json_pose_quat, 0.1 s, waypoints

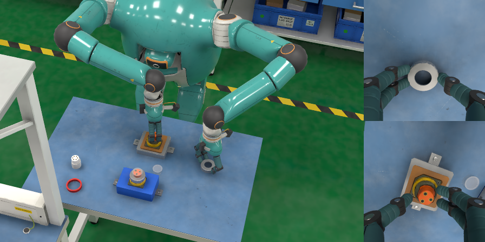R 451 68 873, 2 1 -100, 92 39 3, 37, tips 0 -27 146, 12 27 147, -12 27 147. L 492 271 820, -1 0 -100, 67 74 0, 41, tips 0 28 145, 12 -29 146, -12 -30 146. Base. Camera 1608 408 2263, -66 -14 -74, -25 97 4
{"right": {"position": [0.451, 0.068, 0.873], "rotation": [0.008, 0.554, 0.832, 0.011], "gripper": 0.037, "thumb": [0.000, -0.027, 0.146], "index": [0.012, 0.027, 0.147], "middle": [-0.012, 0.027, 0.147]}, "left": {"position": [0.492, 0.271, 0.820], "rotation": [0.004, -0.362, -0.932, 0.001], "gripper": 0.041, "thumb": [0.000, 0.028, 0.145], "index": [0.012, -0.029, 0.146], "middle": [-0.012, -0.030, 0.146]}, "base": [0.000, 0.000, 0.000]}

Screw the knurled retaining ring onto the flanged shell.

{"right": {"position": [0.452, 0.067, 0.879], "gripper": 0.039, "thumb": [0.000, -0.030, 0.146], "index": [0.012, 0.028, 0.147], "middle": [-0.012, 0.028, 0.147]}, "left": {"position": [0.491, 0.263, 0.828], "rotation": [0.002, -0.364, -0.931, 0.000], "gripper": 0.026, "thumb": [0.000, 0.010, 0.139], "index": [0.012, -0.014, 0.142], "middle": [-0.012, -0.014, 0.142]}}
